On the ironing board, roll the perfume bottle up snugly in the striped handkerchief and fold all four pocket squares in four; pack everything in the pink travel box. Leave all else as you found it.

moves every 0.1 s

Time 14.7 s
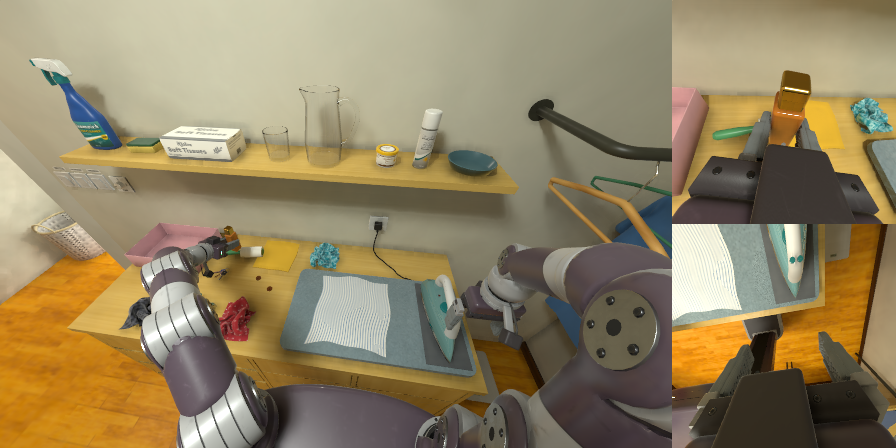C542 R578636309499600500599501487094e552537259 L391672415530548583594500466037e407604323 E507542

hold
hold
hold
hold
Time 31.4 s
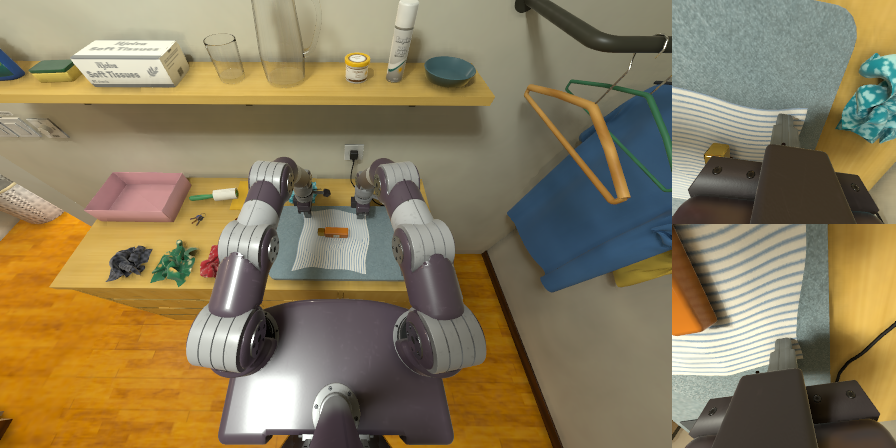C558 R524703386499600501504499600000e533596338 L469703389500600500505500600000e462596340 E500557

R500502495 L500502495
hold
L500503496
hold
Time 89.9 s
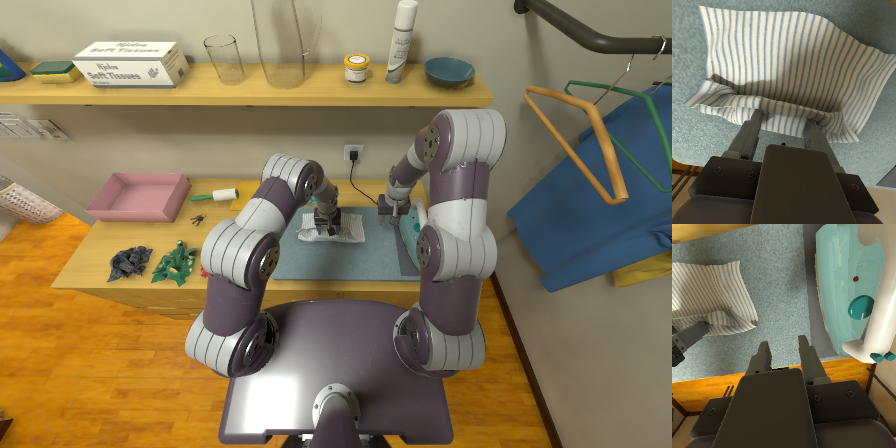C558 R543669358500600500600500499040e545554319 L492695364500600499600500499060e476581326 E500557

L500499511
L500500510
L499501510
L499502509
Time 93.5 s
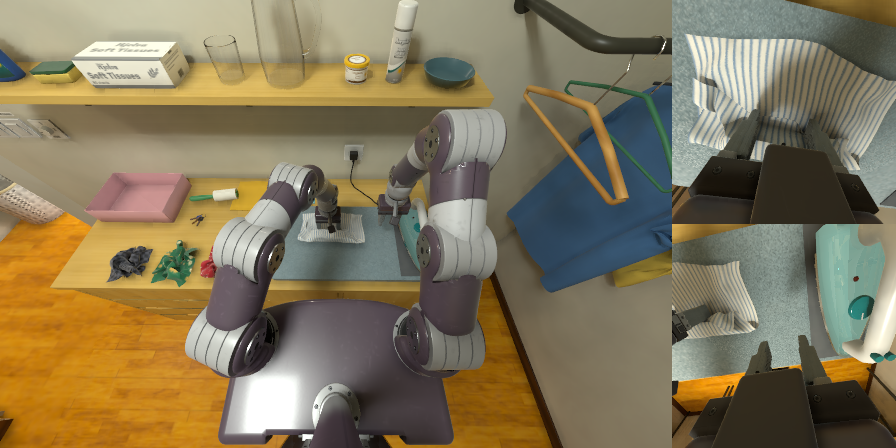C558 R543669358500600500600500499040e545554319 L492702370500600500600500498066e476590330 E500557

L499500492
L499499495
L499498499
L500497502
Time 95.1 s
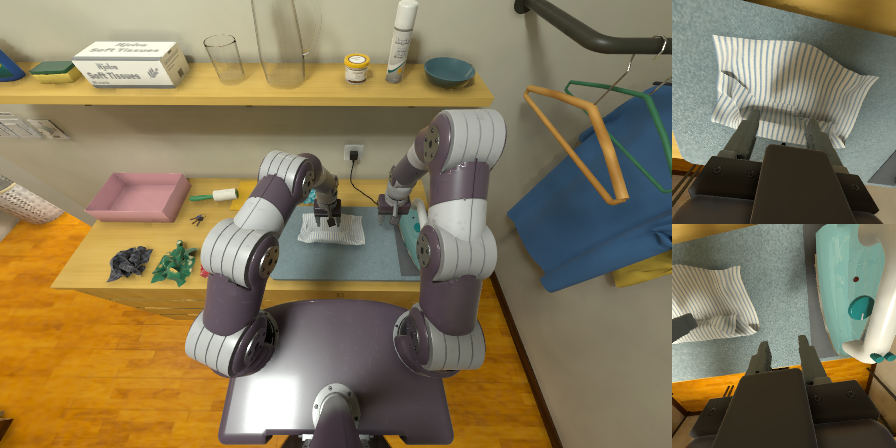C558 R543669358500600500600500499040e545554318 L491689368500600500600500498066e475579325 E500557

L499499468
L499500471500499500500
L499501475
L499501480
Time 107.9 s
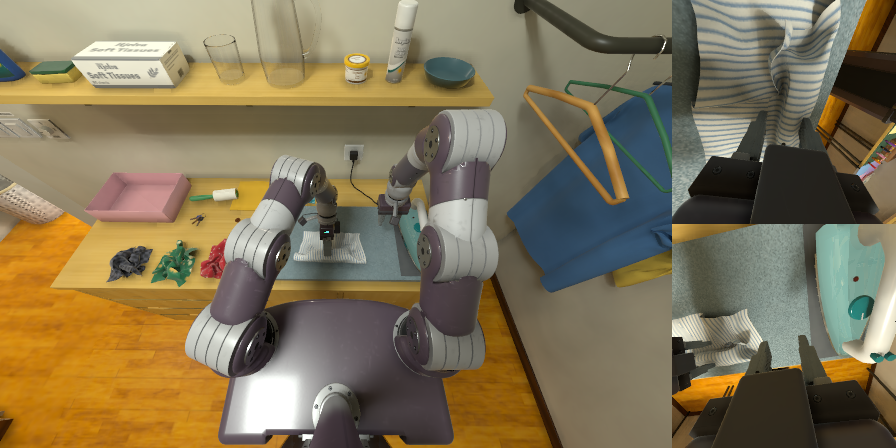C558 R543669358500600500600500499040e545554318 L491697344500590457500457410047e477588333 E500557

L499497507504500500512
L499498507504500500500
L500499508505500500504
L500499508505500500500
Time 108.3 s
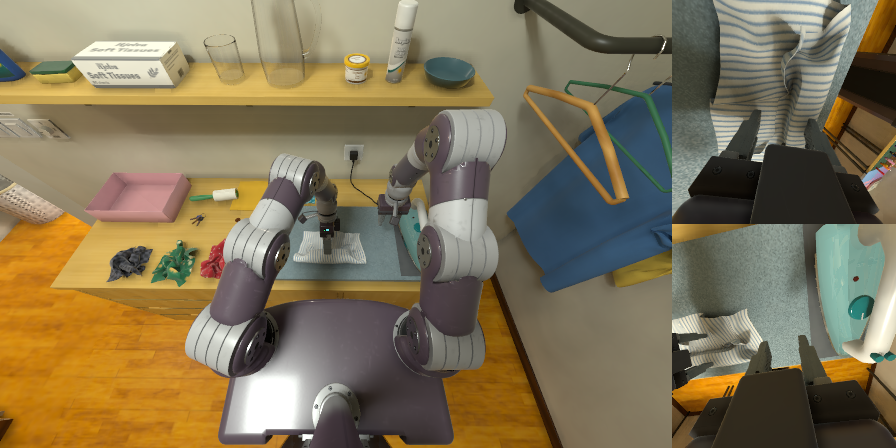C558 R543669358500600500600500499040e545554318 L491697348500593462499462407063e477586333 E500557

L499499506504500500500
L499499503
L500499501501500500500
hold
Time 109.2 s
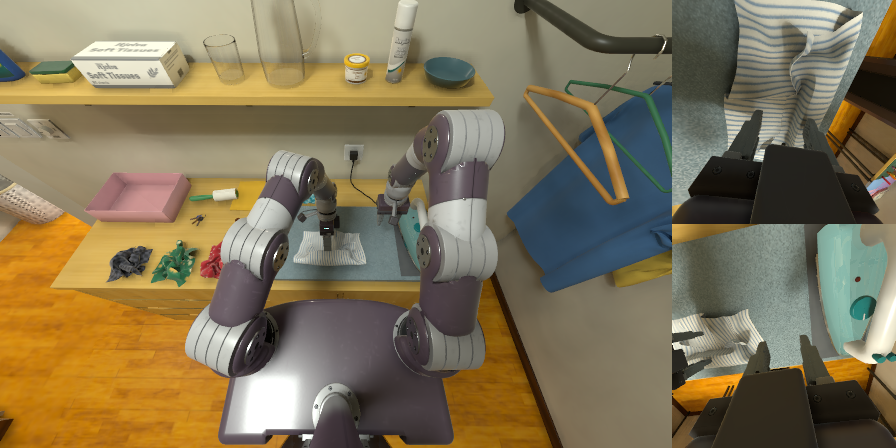C558 R542670358500600500600500499044e544554318 L490694351500595469504469405045e477584332 E500557

R489501502 L495478505508489502500
R489501502 L495480505507489503500
R489501502 L495483506507489503500
R489501503 L495486506507488503500
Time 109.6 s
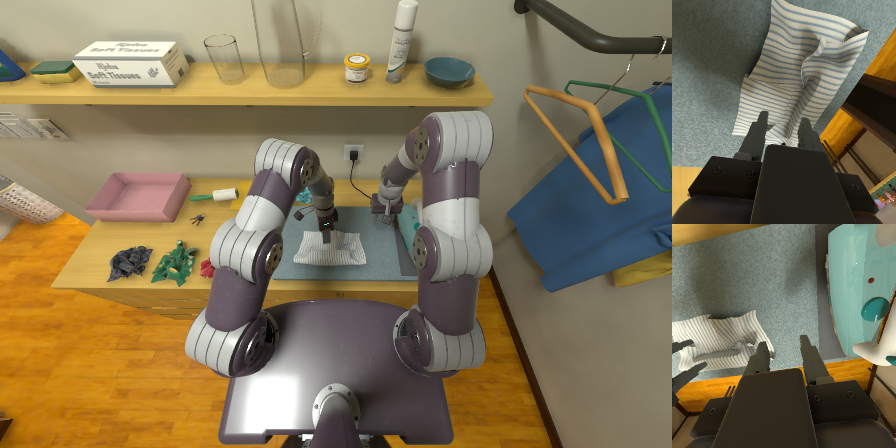C558 R538670360500600500600500499044e542556320 L489687354501598480521481404044e475574328 E500557

R489501503 L494488506505486503500
R489501502 L494490505503484502500
R489502502 L494492505502483502500
R490502502 L494492505502483502500
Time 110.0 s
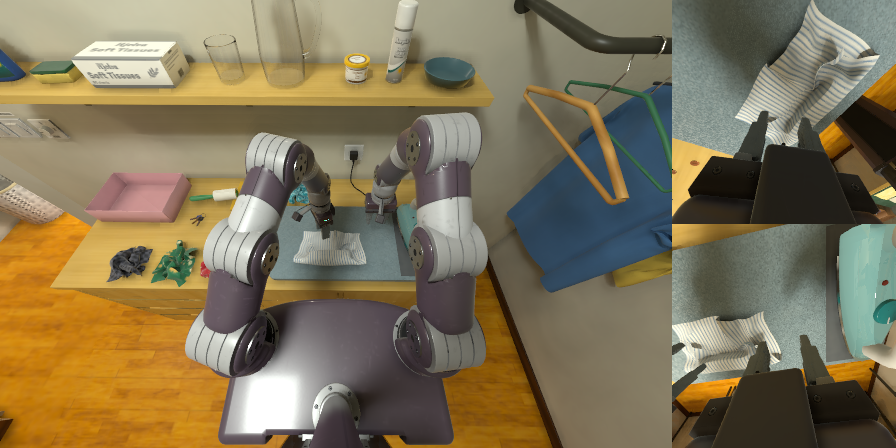C558 R533672361500600500600500499044e539557321 L486683357501599485544486411044e473570326 E500557

R490501502 L494492505502483501500
R489501502 L494492505502483501500
R489501502 L494493505502483502500
R489501502 L494493506502483502500
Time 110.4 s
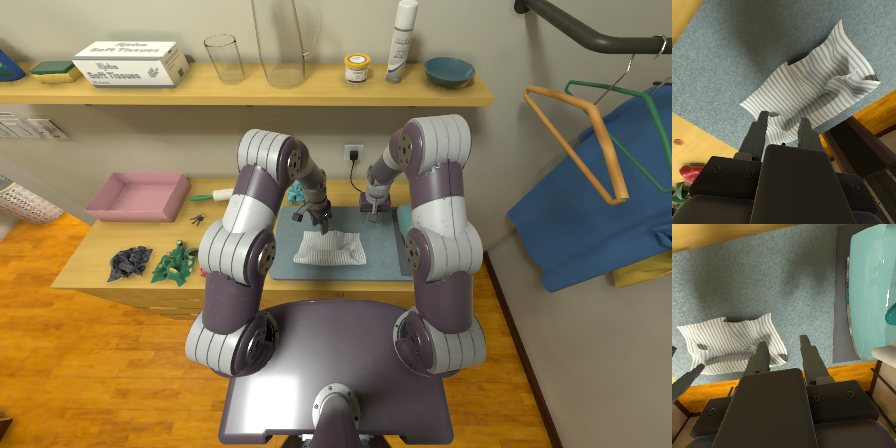C558 R529672363500600500600500499044e536558322 L484680359503599489566490425044e470567325 E500557

R490501503 L493493506502482501500
R490501503 L493494505502482501500
R489501502 L493495505502483502500
R489501502 L492495506502483502500
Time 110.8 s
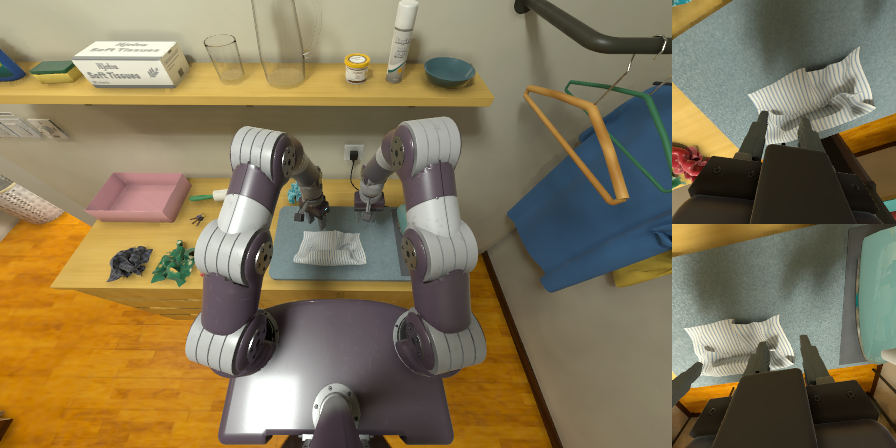C558 R524673364500600500600500499044e534560323 L481678362503600493583494445044e468566325 E500557

R490501502 L492495507502483501500
R490502502 L492495506502483501500
R490501503 L492496506502483502500
R490501503 L492496506502483502500
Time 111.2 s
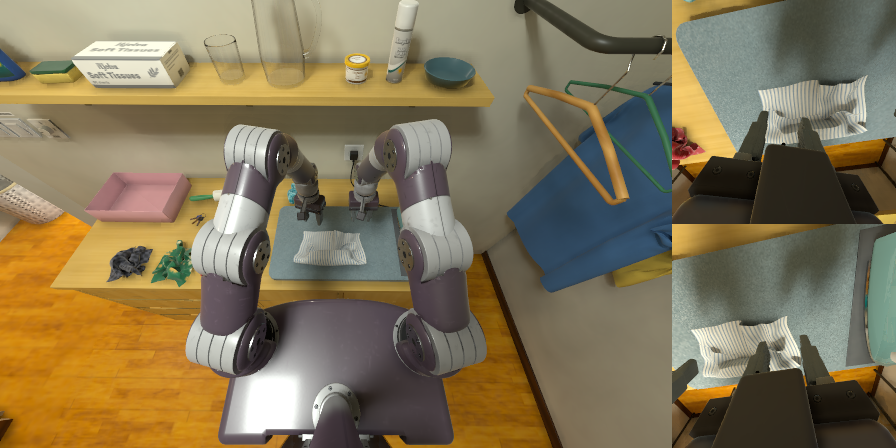C558 R520674366500600500600500499044e531562323 L478676365502600496595497468044e466565324 E500557

R490502502 L492497506502483501500
R489501502 L491498506502483501500
R489501502500500500500 L490498507502483502500
R491501502 L491498506502484502500
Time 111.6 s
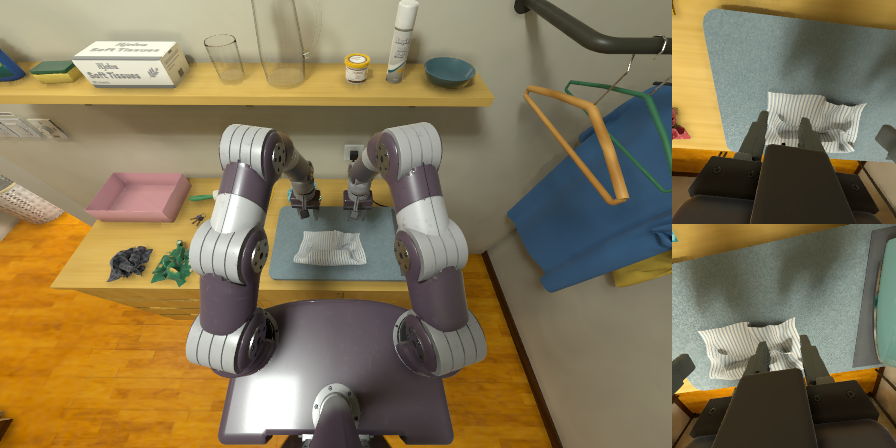C558 R516675367500600500600500499044e529564324 L474675369501600499600499493044e464564325 E500557

R495501501 L495499503501490501500
hold
R500499499 L500499499
L500499499500500500500
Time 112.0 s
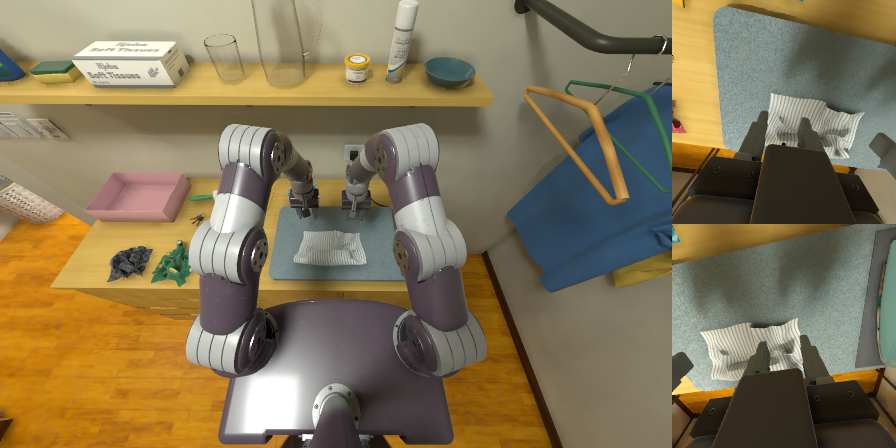C558 R515675367500600500600500499044e528564324 L473675369500600500600500499044e464565325 E500557

hold
R500503499e499505501 L500504499e501504502
R500511499e499513501 L500511499e501511502
R500519499e499520502 L501519499e501519502
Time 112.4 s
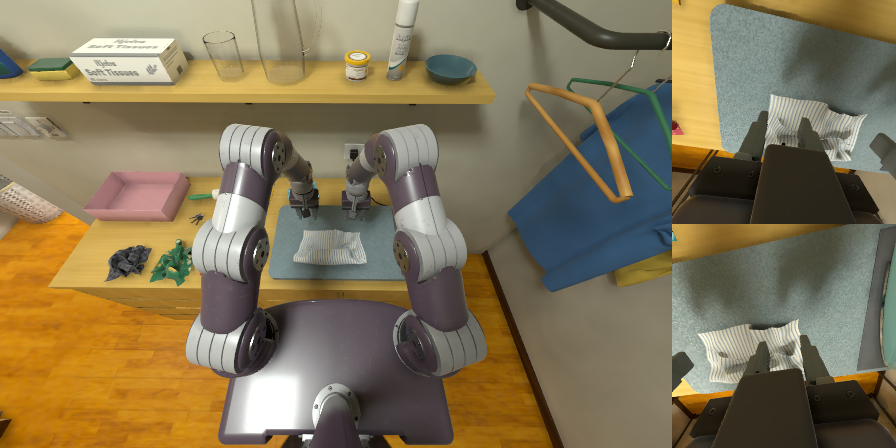C558 R515676367500600500600500499044e528564325 L473676369500600500600500499044e464564326 E500557

R500524499e499524503 L501523499e501523503
R500521499e499522502 L500521499e500521502
R500518499e500520501 L500518499e500520500
R500517498e500519501 L500517499e500520500
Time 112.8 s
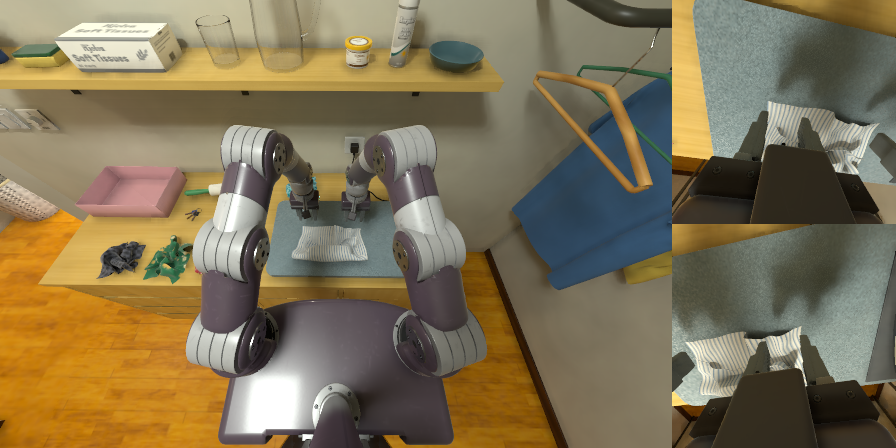C558 R515677367500600500600500499044e528565325 L473678369500600500600500499044e464565326 E500557

R500517498e500519501 L500517499e500519501
R500516499e500518500 L500516499e500517501
R501516499e500519500 L500516499e500518500
R501513499e501517499 L500513499e500516498
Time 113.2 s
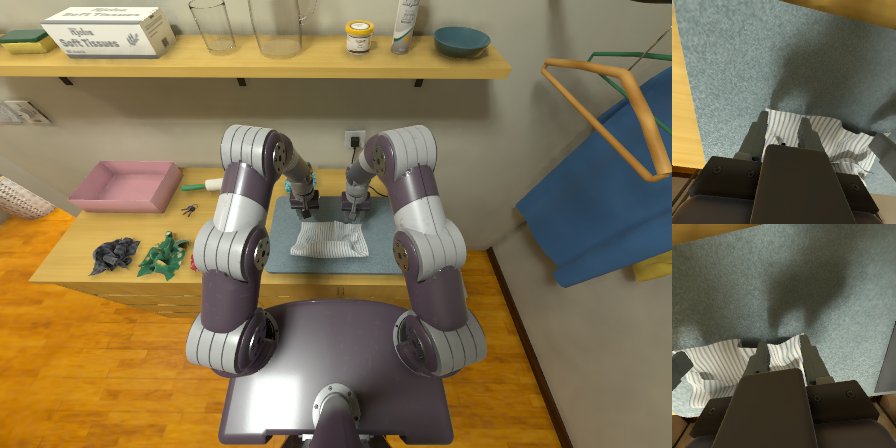C558 R515677367500600500600500499044e528565325 L473677369500600500600500499044e464564326 E500557

Re500510498 Le500510498
R500500499
hold
hold
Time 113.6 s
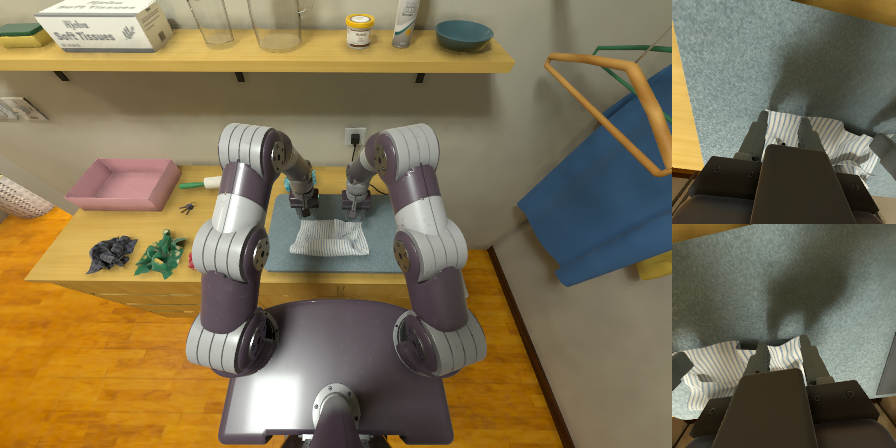C558 R515675367500600500600500499044e528564325 L473675369500600500600500499044e464564326 E500557

hold
R500504499 L500504499
R500507499 L500507498
R500508499 L500508498
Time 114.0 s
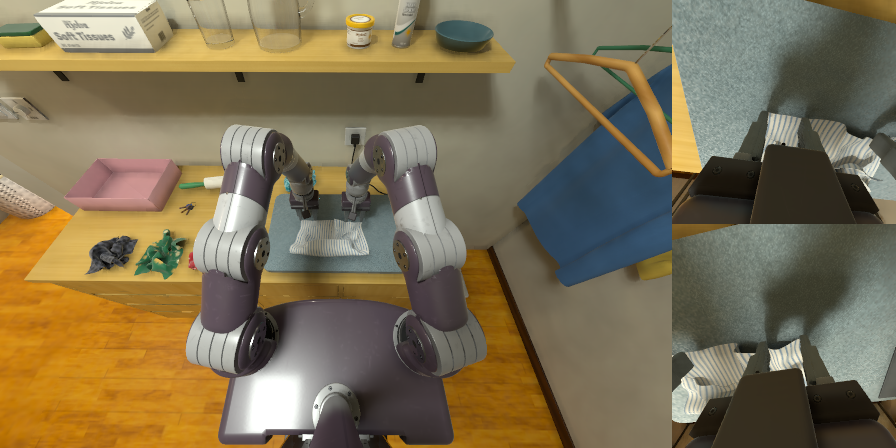C558 R515678367500600500600500499044e528566325 L473678369500600500600500499044e464566326 E500557

R500508499 L501508499
R500508498 L501508499
R500508499 L500508499501499500500
L500504499
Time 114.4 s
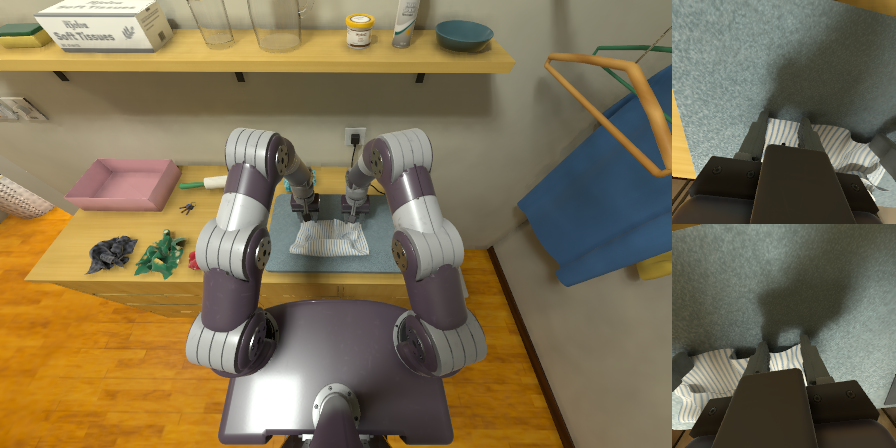C558 R515681367500600500600500499044e527568327 L473681369500600500600500500044e464568328 E500557

R500501499
L500499499
hold
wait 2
R500500499 L500501499
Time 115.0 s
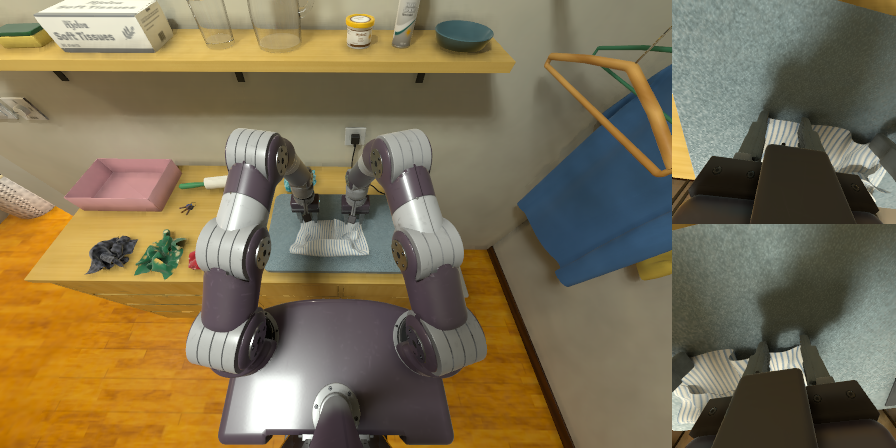C558 R515682367500600500600500499044e527568327 L473682369500600500600500500044e464568328 E500557

R500502499 L500502499
R500503499 L500502499
R500503499 L500503499
R500503499 L500503499
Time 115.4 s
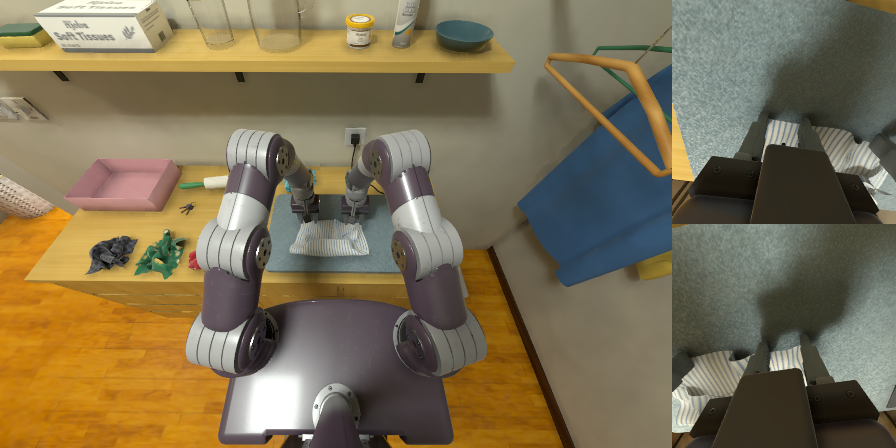C558 R515682367500600500600500499044e527569327 L473683369500600501600500500044e464569328 E500557

R500503499500500500493 L500504499500500501493
hold
L501503499
hold
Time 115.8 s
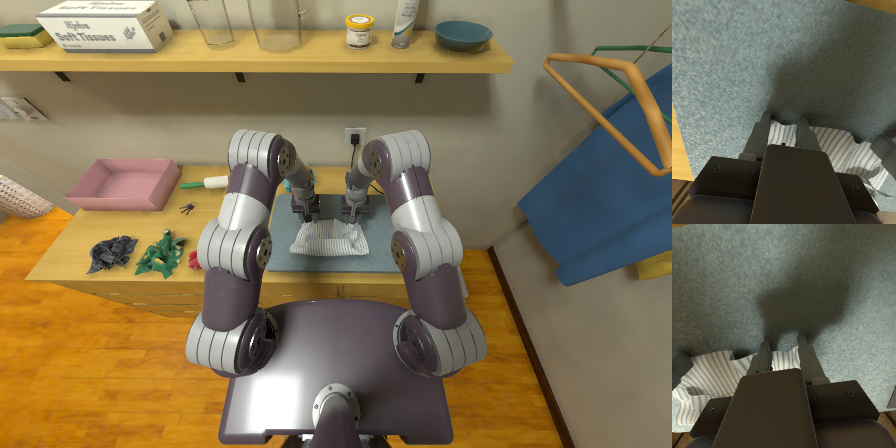C558 R514683368500600500600500499038e527570328 L473683370500600501600500500037e465569329 E500557

R500503499500500499493 L500503498500500500494
hold
R500502499500500500493 L500503498500500500493
hold
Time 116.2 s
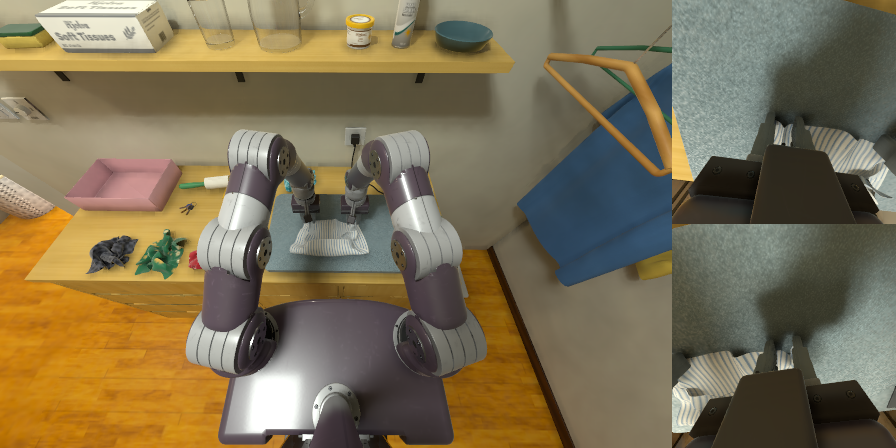C558 R514682368500600500600500499025e527570328 L473683370500600501600500500026e465569329 E500557

R500503498500500500494 L500502499500500500493
hold
R500502498500500499493 L500503499500500500493
hold
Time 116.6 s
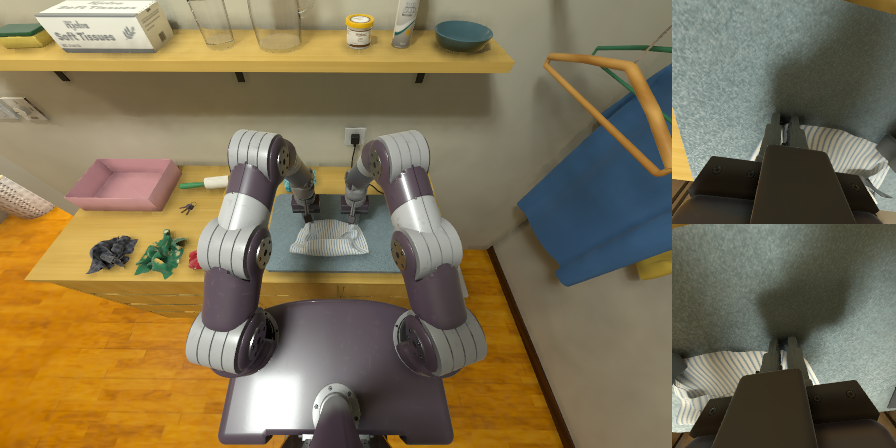C558 R514682368500600500600500499013e526570328 L473683370500600500600500500013e465569329 E500557

R500503499500500500495 L501503498500500500495
L501502498
hold
L501503498500500500495
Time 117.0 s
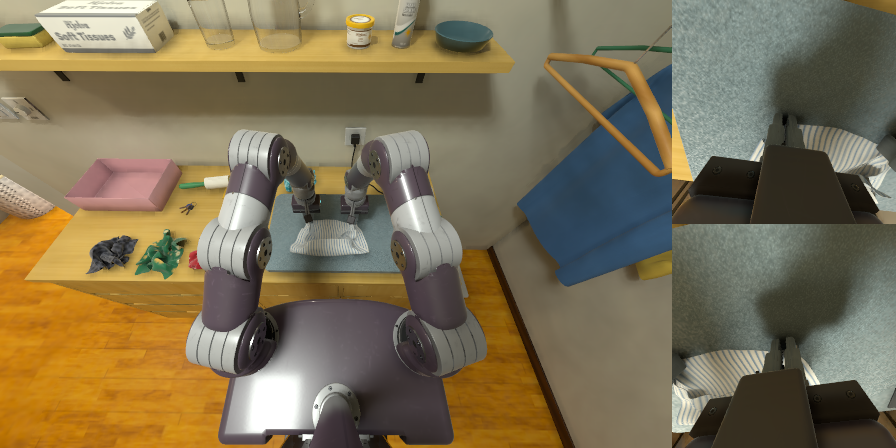C558 R514682368500600500600500499008e527570328 L474683370500600501600500500007e465569329 E500557

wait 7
R500502499
hold
R500503499
hold
hold
hold
hold
hold
hold
R500502499
hold
hold
R501503498
hold
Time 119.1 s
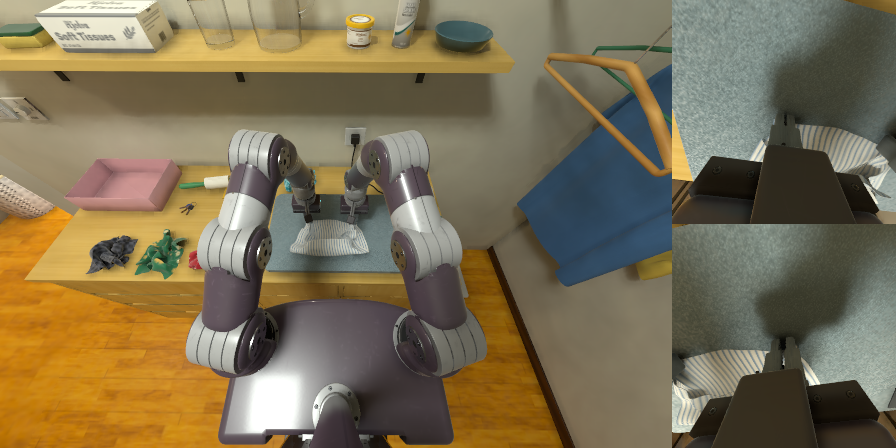C558 R514682368500600500600500499008e527570328 L474683370500600501600500500002e465569329 E500557

hold
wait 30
R501495496 L500495496
R502487494 L499487493499501500500
R502480492 L498480490
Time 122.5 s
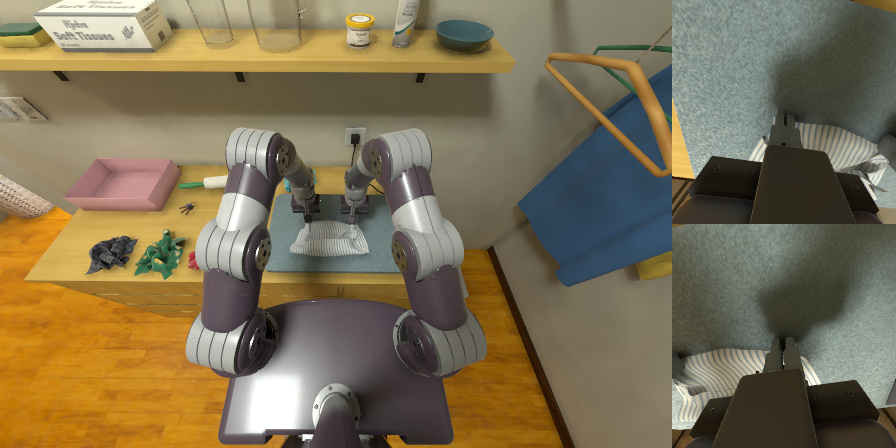C558 R514680366500600500600500499007e527567326 L474680368500600500600500499002e465567326 E500557

R502479488 L498478487
R501479485501501500500 L499478485501500500500
R500479483502501500500 L499479482
R500479480502500499500 L499480479502500500500
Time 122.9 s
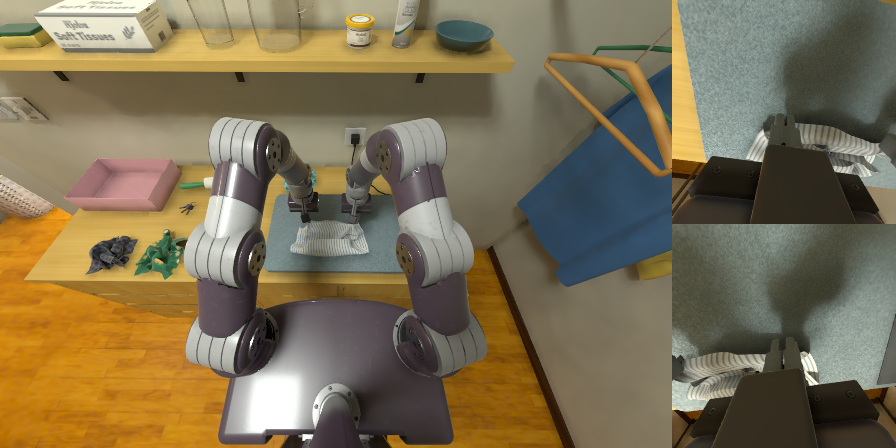C558 R514671361500600502600500498008e528559320 L473671362500600501600500499002e464558320 E500557

R500481477502499499500 L500481477
R500484475502500500500 L500484475502501501500
R500487475502500500500 L500487475502501501500
R500490474 L500490475502500500500
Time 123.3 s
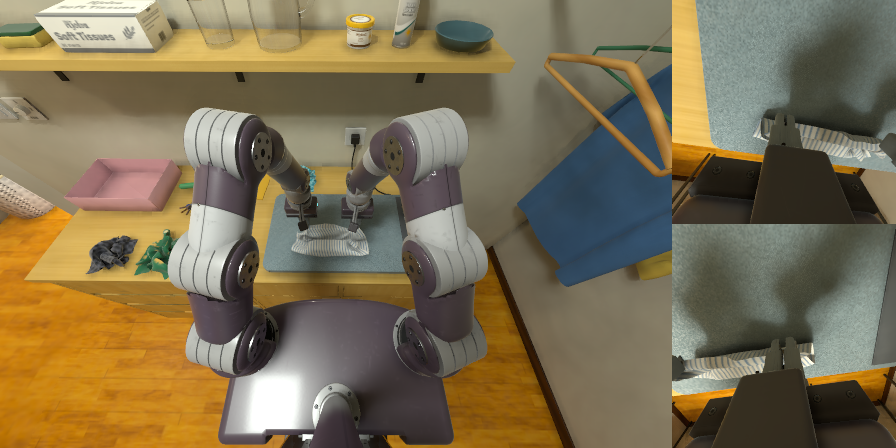C558 R514665351500600506600500499007e528550311 L473665353500600505600500498002e463550311 E500557

R500493475502500500500 L499493475
R500497475502500500500 L499498474501500500500
R500501475502499500500 L500502475502500501500
R500504477502500500500 L500504477503500501500
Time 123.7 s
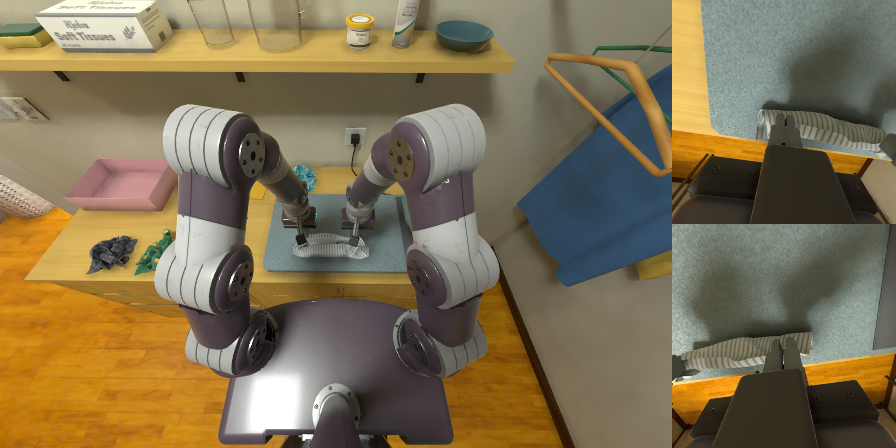C558 R514663341500600509600500499007e528545305 L473663343500600508600500499002e463545305 E500557

R500506478502500500500 L500506478502500500500
R500508479 L500507479502500500500
R500508481502500499500 L499508481502500500500
R500509483503500499500 L499508483502500500500
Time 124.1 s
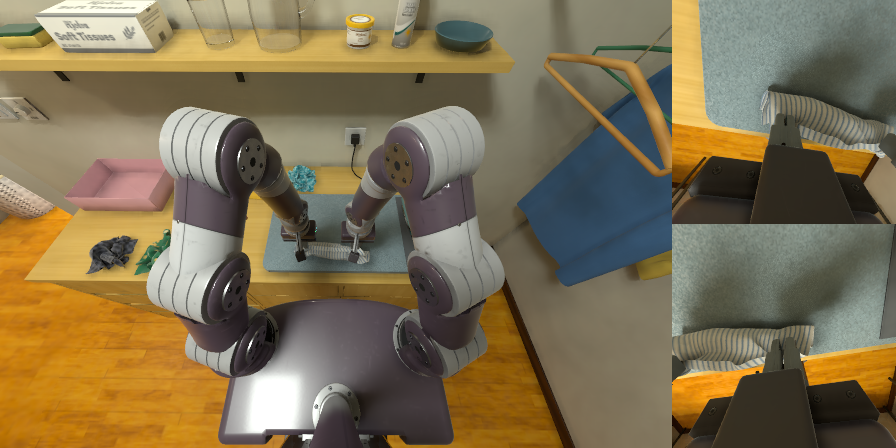C558 R514667333500599512600500499007e526545302 L473667334500599512600500499002e464545302 E500557

R500509484 L500508485502500500500
R501509485502500500500 L500509486502500500500
R500508487 L500508488502500500500
R500508489502500500500 L500508489503500501500
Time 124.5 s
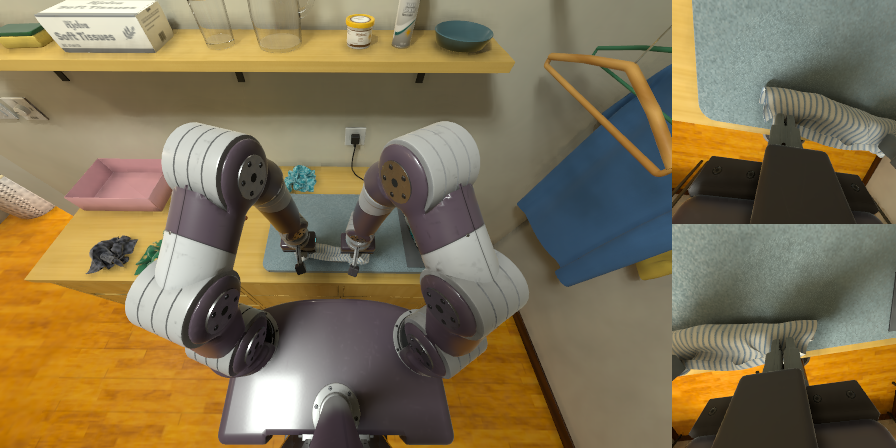C558 R514670327500599515600500499007e525548298 L473670329501599515600499499002e464548298 E500557

R501508492502500500500 L500508492
R501508494 L499507494501500500500
R501507497 L499507496
R501507499 L500507498
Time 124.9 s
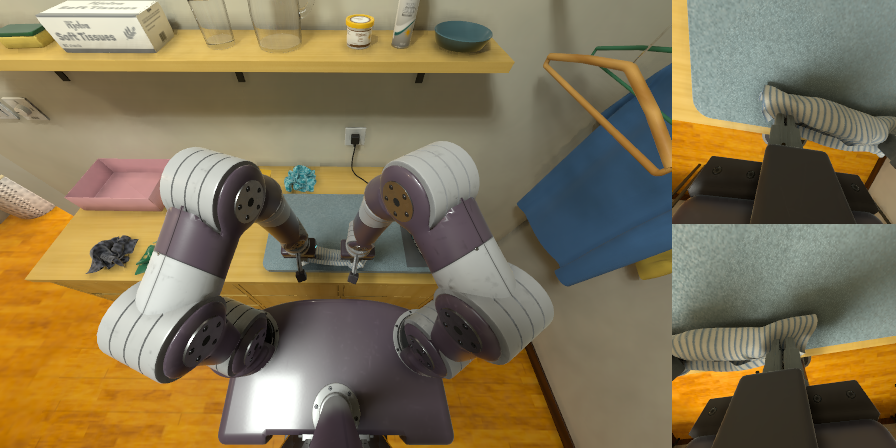C558 R514674325500599517600500499007e526552296 L472674327501599517600500499002e463552294 E500557

R501506499 L500506499
hold
R501501499
R500500500501500500494
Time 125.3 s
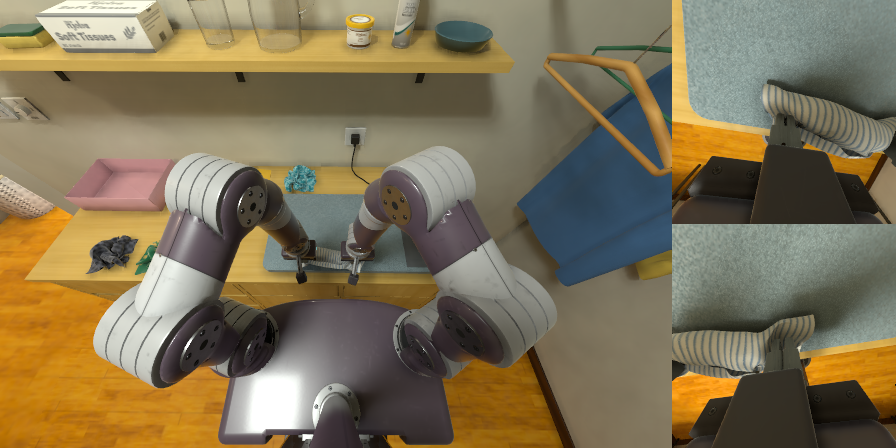C558 R514676325500599517600500499006e526553296 L472676326500599517600500499002e464554294 E500557

hold
hold
hold
hold
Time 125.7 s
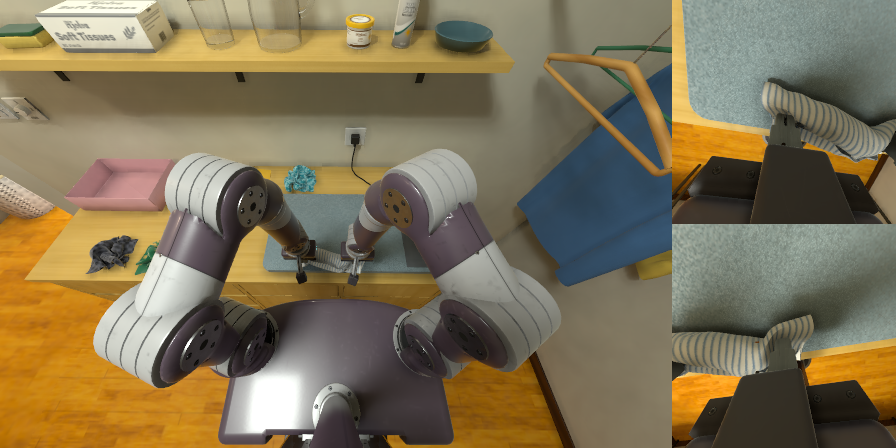C558 R514676325500598518600500499000e526554295 L472676326500599517600500499002e464554294 E500557

hold
hold
R500500500 L501500500
hold
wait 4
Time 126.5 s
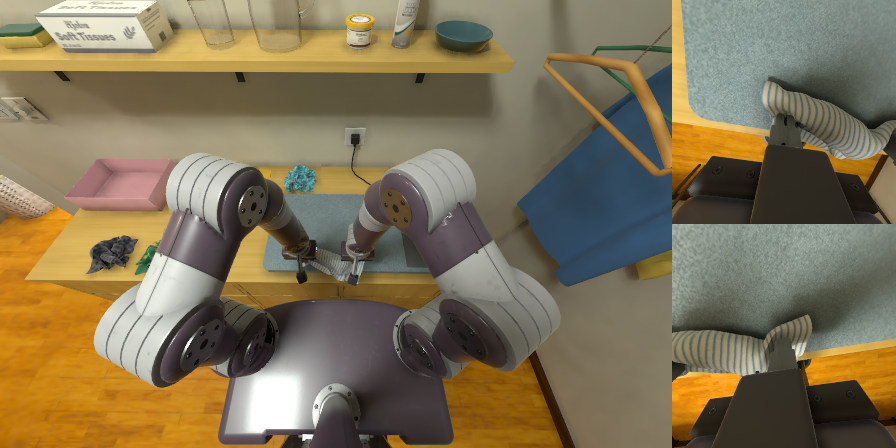C558 R514676325500598517600500499000e526554295 L473676326500599517600500499002e464554294 E500557

R500494499 L497499499500500500532
R501490499 L495499498
R501492500
hold
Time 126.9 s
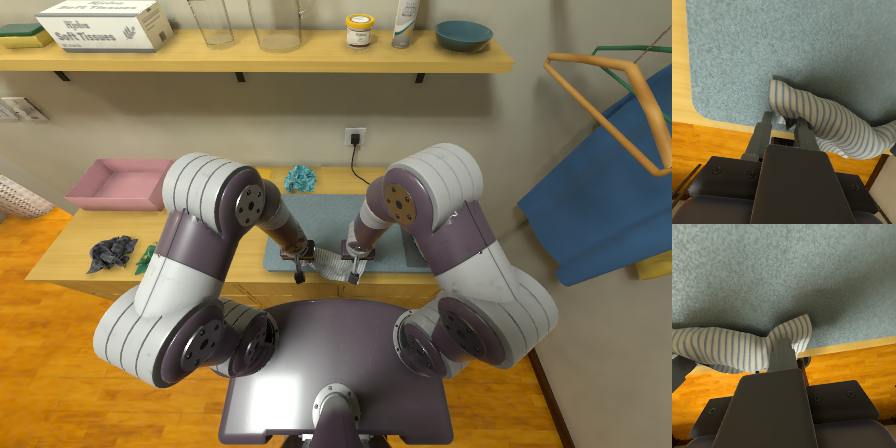C558 R514673325500598518600500499000e527551295 L471676326500599517600500499034e463554294 E500557

hold
hold
R504489501498500500540 L498490496499503500506
R507479502495500500500 L496482493497506500500
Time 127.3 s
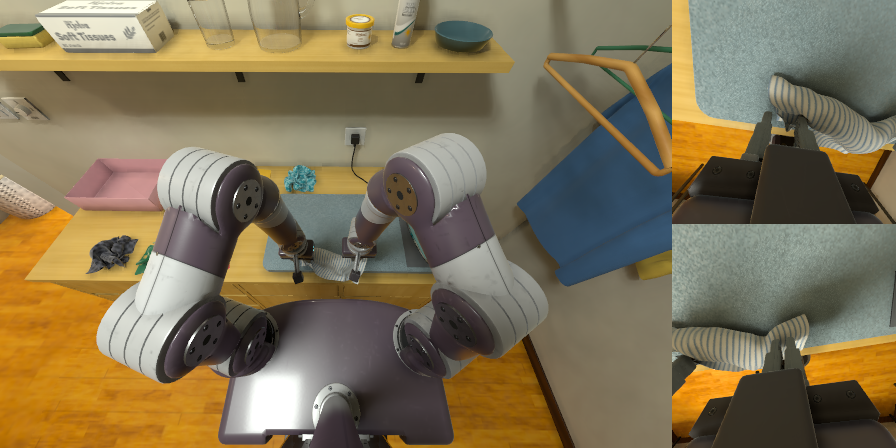C558 R515670326500599516600500499024e526549296 L471673325501599516600500496040e463552294 E500557

R509478503494500500500 L497481494496508501500
R511482504495500500500 L498483495496508501500
R512484504495499500500 L499486496496507501500
R512484504495499500500 L500489495496508501540
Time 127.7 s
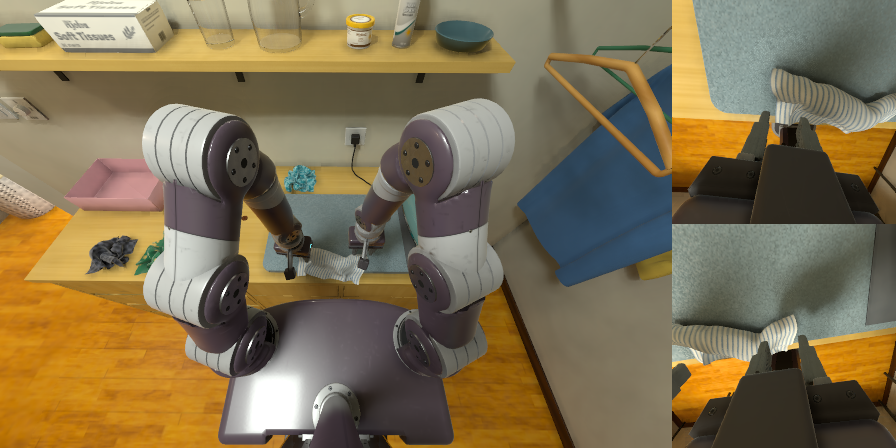C558 R520662327500600508600500499040e530541298 L470666323501599510599501485054e463542299 E500557

R513486504496500500500 L502493496497511501500
R514488505497500500500 L503494497497515500500
R515489507 L505494499497516500500
R516489508499500499500 L507495501498516501500e501499495
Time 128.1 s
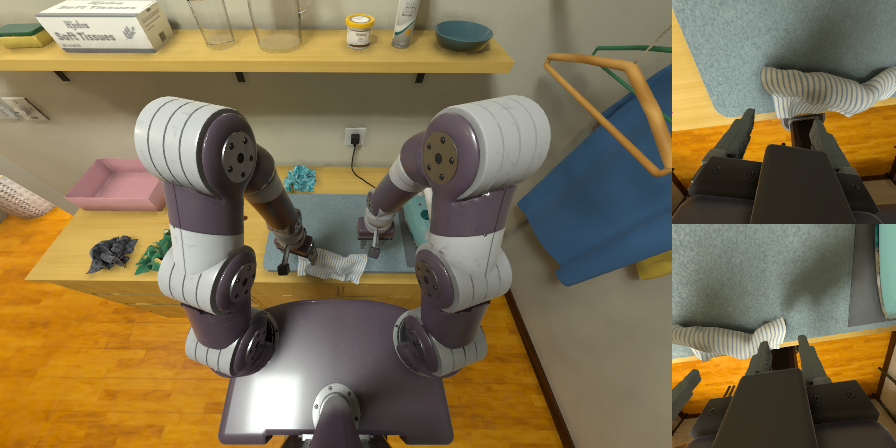C558 R526657330499600504600501499040e535539297 L471663323502600506593500464080e463540299 E500557

R518490509499500499500e506500497 L509496502498517501500e503502494
R519492509499500499500e510498501 L511496502498517501500e504502495
R520493509499500500500e510499503 L513496502498516501500
R521494510498500500500e511500503 L515497504498516501500
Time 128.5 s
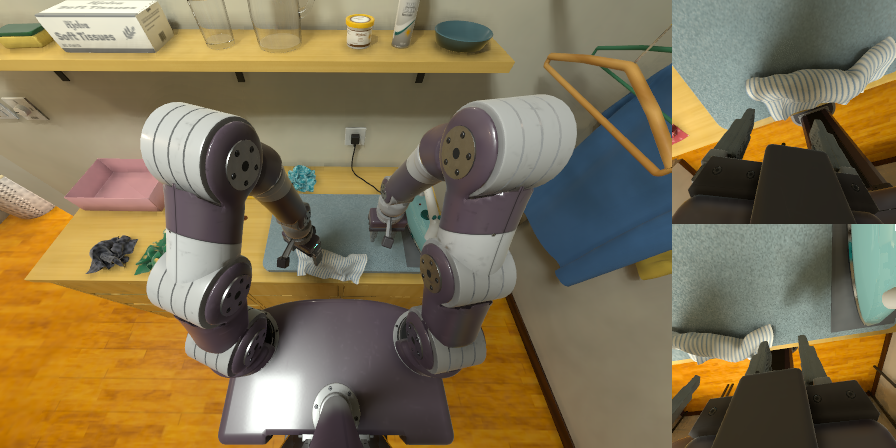C558 R534654335499600502600501500040e540538296 L476662324501600503582501443080e465541297 E500557

R522496511e510502505 L517498505498516501500
R522497511499500499500e510502506 L517498506498515501500
R515498506e506501504 L511499504499510500500
Re502501501 L504499501500504500500
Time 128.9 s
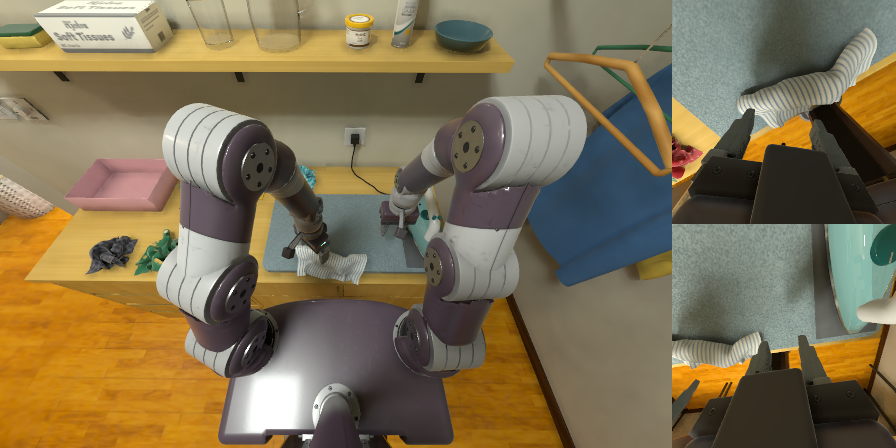C558 R541653338499600500600501500040e543539298 L482662326500600500570500429080e468542298 E500557

hold
hold
hold
hold
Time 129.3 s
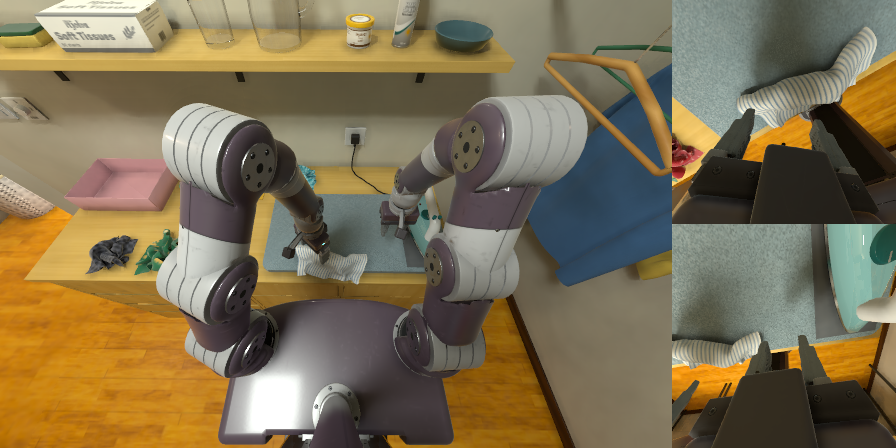C558 R541653338500600500600500500040e544539298 L482662327500600500570500429080e469542298 E500557

L502501500500508500504
L504503500500516500500
L505503499500519500500
L505503499500519500500
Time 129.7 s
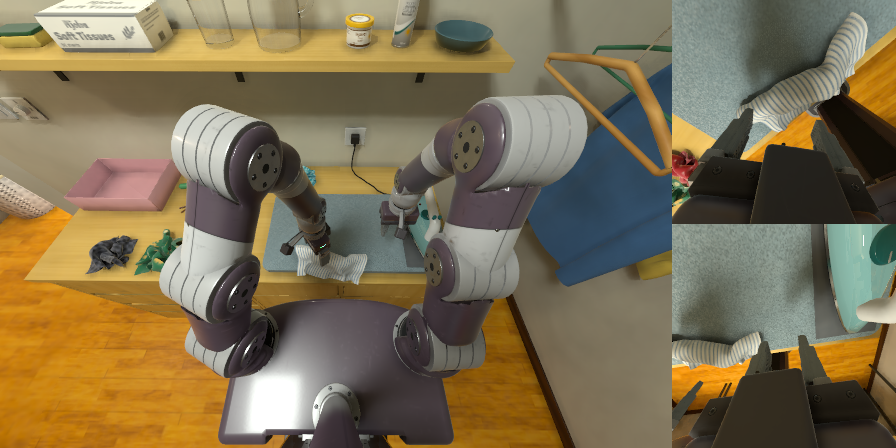C558 R541653338500600500600500500040e544539298 L484663327500600500553500415084e470543299 E500557

L505503500500519500500
L505503501500519499500
L505503500500518499500
L505503500500518500500
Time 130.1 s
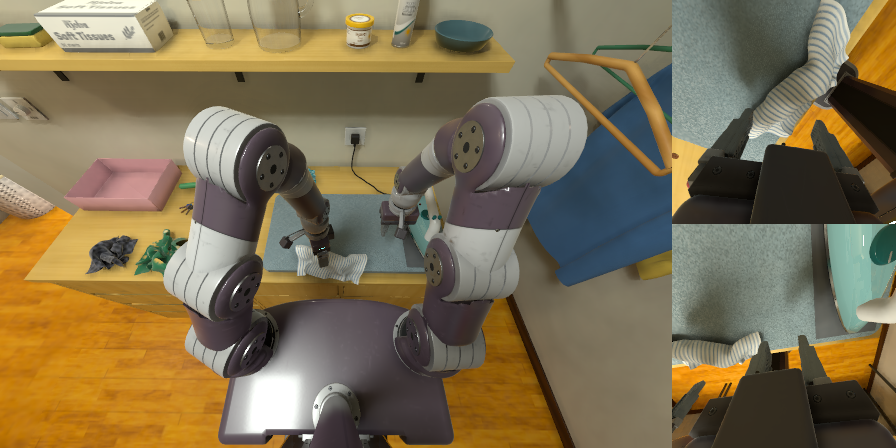C558 R541653338500600500600500500040e544539298 L486665327500600500527500404084e471544301 E500557

L505503500500519500500
L505503500500519500500
L505503500501518500500
L504503500501518500500
